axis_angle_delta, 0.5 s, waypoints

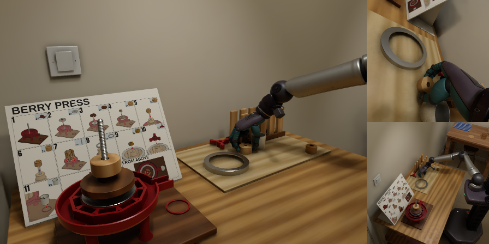R 614 -283 30, 7 -10 -99, 82 58 0, 43, tips 15 16 125, 24 74 125, 6 74 125, -10 40 66, -22 39 60. Base. Camera 187 526 402, 64 -71 -29, -75 -66 -3

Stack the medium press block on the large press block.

position: 0.0 0.5 2.1; rotation: 0.93 -0.01 -0.36 0.2; gripper: 2.7; thumb: 0.1 1.3 -0.2; index: -0.1 -0.6 -0.1; middle: 0.0 -0.7 -0.1; ring: 0.0 0.0 -0.5; little: 0.1 0.1 -0.5
base: 0.0 0.0 0.0
